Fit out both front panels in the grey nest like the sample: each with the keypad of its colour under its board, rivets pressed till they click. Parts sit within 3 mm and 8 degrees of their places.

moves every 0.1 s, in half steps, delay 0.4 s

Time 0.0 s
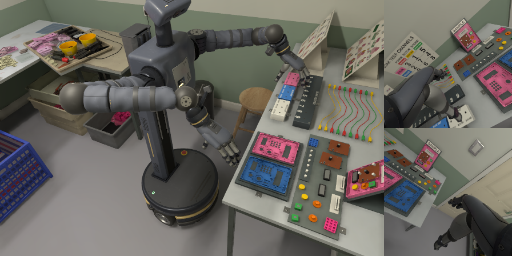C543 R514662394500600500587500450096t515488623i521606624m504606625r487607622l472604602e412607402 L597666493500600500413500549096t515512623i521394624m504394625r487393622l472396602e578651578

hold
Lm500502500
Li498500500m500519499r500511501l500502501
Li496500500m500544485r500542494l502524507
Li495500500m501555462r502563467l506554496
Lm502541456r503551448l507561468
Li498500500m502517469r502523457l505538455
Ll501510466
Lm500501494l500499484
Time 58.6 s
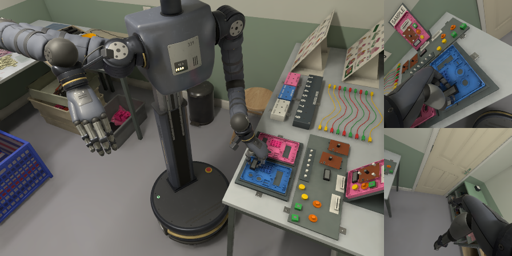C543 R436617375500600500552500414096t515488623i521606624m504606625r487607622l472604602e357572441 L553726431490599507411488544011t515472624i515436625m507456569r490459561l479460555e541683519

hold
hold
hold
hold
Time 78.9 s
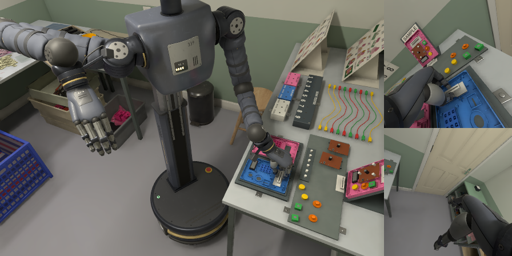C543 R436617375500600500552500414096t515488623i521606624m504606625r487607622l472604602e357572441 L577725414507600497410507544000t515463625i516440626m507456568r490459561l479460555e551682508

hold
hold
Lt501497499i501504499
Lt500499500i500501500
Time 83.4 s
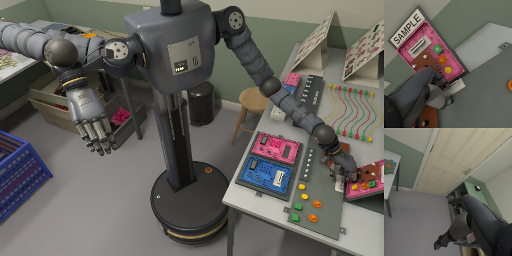C543 R436617375500600500552500414096t515488623i521606624m504606625r487607622l472604602e357572441 L631725408500600500410500543009t515471625i515436625m506457575r490460566l479461559e575670492

L499494504i500502500
L513484496i500502499
L526478488
L522488489
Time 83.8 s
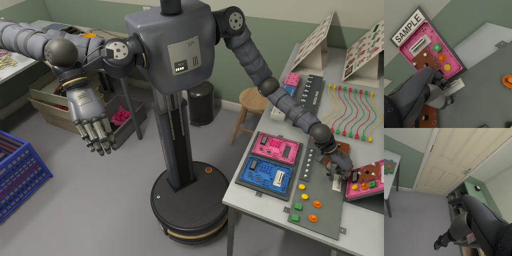C543 R436617375500600500552500414096t515488623i521606624m504606625r487607622l472604602e357572441 L629725409500600500410500543010t515470624i515434626m506457575r490460566l479461559e574671494

L511502495i500499500
hold
L500502500
hold
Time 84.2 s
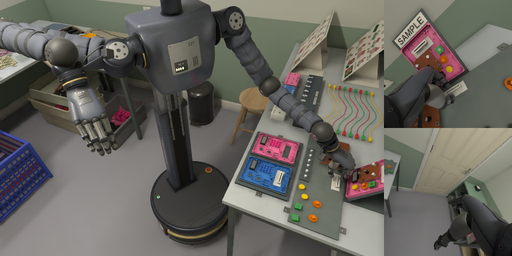C543 R436617375500600500552500414096t515488623i521606624m504606625r487607622l472604602e357572441 L632722408499600500410499543009t515470624i515437625m506457575r490460566l479461559e576669492

hold
hold
L500506500
L500514500500498500500
L500520500
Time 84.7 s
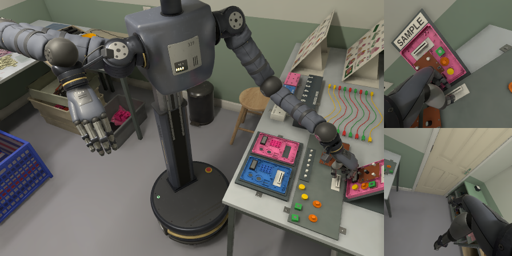C543 R436617375500600500552500414096t515488623i521606624m504606625r487607622l472604602e357572441 L633722408499600500410499543009t515471625i515436625m506457575r490460566l479461559e576669491

L502522499
L502516499
L500508500
hold
hold
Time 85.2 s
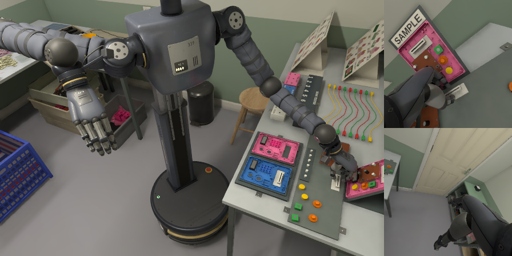C543 R436617375500600500552500414096t515488623i521606624m504606625r487607622l472604602e357572441 L633726408499600500409499542009t515471625i515436625m506457575r490460566l479461559e575669490

hold
Lt500495500i500503501
hold
Lt500495500i500505500
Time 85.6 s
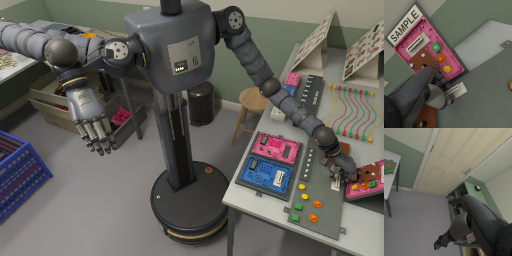C543 R436617375500600500552500414096t515488623i521606624m504606625r487607622l472604602e357572441 L633727408500600500409500542009t515471625i515437625m506457575r490460566l479461559e575669490

Lt500495500i501507500
Lt500495500i501507500
Lt500496499i501505498m500500499r500500499
Lt501495498i501505497m501500497r500500497l500500498
hold
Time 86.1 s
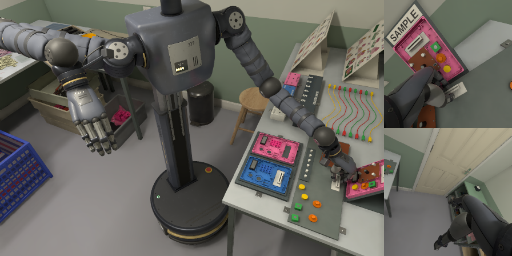C543 R436617375500600500552500414096t515488623i521606624m504606625r487607622l472604602e357572441 L633727407499600500409499542002t515466625i516441626m506457575r490460566l479461559e575669490

L500496500m500500497r500500497l500500497
L501488502t500496499m500500497
L497474505499500498500
L493458511m500500498r499499498l500499499
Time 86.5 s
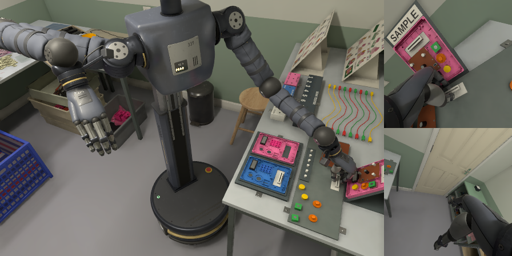C543 R436617375500600500552500414096t515488623i521606624m504606625r487607622l472604602e357572441 L633727407499600500409499542001t515465625i516442626m507457572r490460564l479460558e575669490

L477458528499500498500
L453470552499502496500e492516573
L436486571501502496500
L430494579501502496500
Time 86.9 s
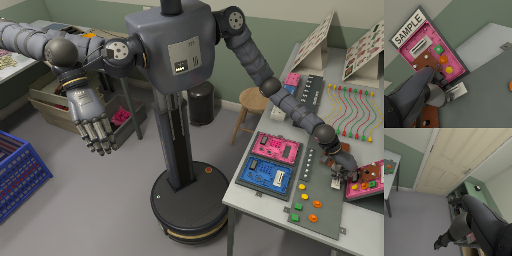C543 R436617375500600500552500414096t515488623i521606624m504606625r487607622l472604602e357572441 L632723408500600500409500542001t515465625i516442626m507456570r490460562l479460556e575669491

L428500582499500496500
L426502580499502496500
L426502580501502496500e465498594
L428500580501502496500e465492592
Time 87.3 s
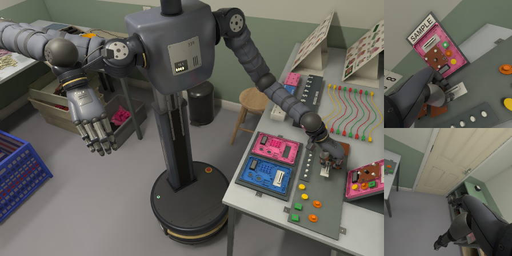C543 R436617375500600500552500414096t515488623i521606624m504606625r487607622l472604602e357572441 L622717420503600500410503543002t515466625i516442626m506456569r490459561l478459555e574673506

L435506576501500496500e462488582
L442518565501500496500e462488570
L459522544
L480520518
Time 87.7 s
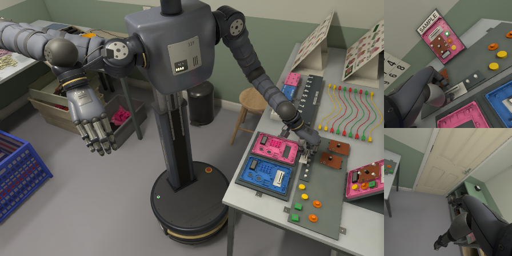C543 R436617375500600500552500414096t515488623i521606624m504606625r487607622l472604602e357572441 L604717440508600499411507544002t515466625i516442626m506456569r490459561l478459555e564674532

L497514503t501495498i500504499
hold
hold
hold
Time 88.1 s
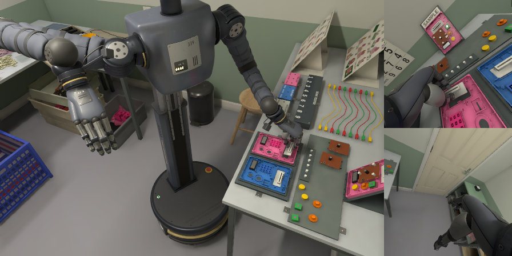C543 R436617375500600500552500414096t515488623i521606624m504606625r487607622l472604602e357572441 L595721450510600499411509545002t515466625i516442626m506456569r490459561l478459555e558672542

hold
hold
hold
L500508500
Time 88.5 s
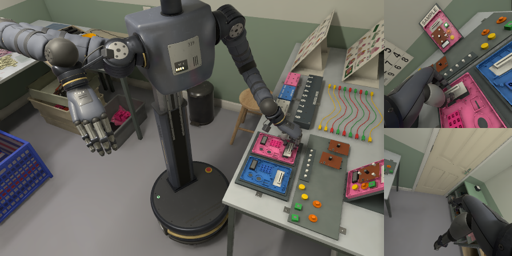C543 R436617375500600500552500414096t515488623i521606624m504606625r487607622l472604602e357572441 L596722450510600499411509545001t515465624i516442626m506456569r490459561l478459555e557672542

L499514502
L499514502
L498510501
L497504497
L498502494
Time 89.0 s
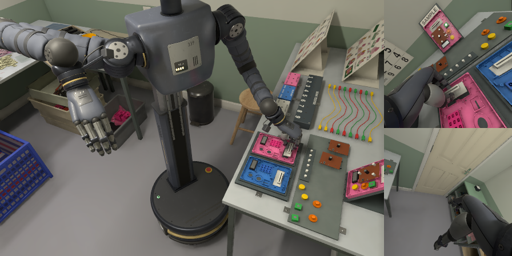C543 R436617375500600500552500414096t515488623i521606624m504606625r487607622l472604602e357572441 L596723450510600499411509545001t515465624i516442626m506456569r490459561l478459555e557672542

L498502499496502501500
L497502503495502504500
hold
L499500502499500504500
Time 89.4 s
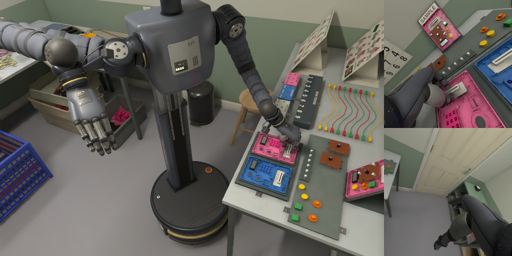C543 R436617375500600500552500414096t515488623i521606624m504606625r487607622l472604602e357572441 L595725450510600499411509544001t515465624i516442626m506456569r490459561l478459555e556673542

L502502499503500510500
L504504499506500515500
L504502499505500511500
hold
